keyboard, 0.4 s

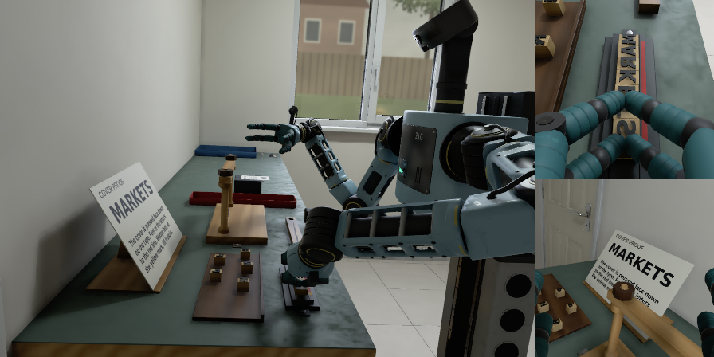R 2 120 1214, -64 7 -76, -76 -19 62, 112, tips 19 -66 131, 19 66 131, -19 66 131, -19 -66 131. L 85 344 770, -6 64 77, 100 0 7, 0, tips 19 6 131, 19 -7 130, -19 -6 130, -19 7 130. Base. Camera 403, 1 19 98, 100 -5 0

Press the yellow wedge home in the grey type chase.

R> a1 s1 L> r8 s1
